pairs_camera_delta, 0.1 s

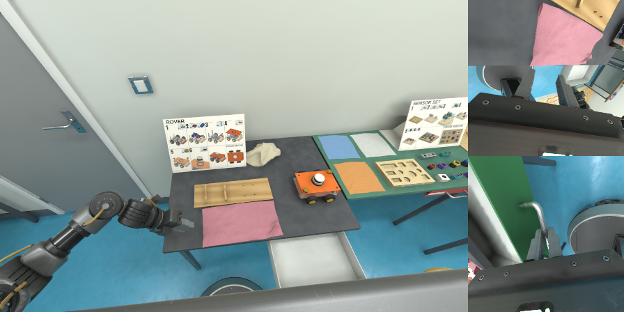R 367 570 722, -6 17 98, 11 98 -17, 10. L -183 271 690, 56 47 68, 82 -45 -35, 41. Base. Head -5 50. Camera 1629, 0 -64 -77

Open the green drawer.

R: position x=+2 y=+4 z=-5 rotation rx=-0.2 ry=+0.0 rz=+0.1 grip=-10 | L: position x=+0 y=+0 z=+0 | base forward=+0 left=+0 turn_left=+0.0
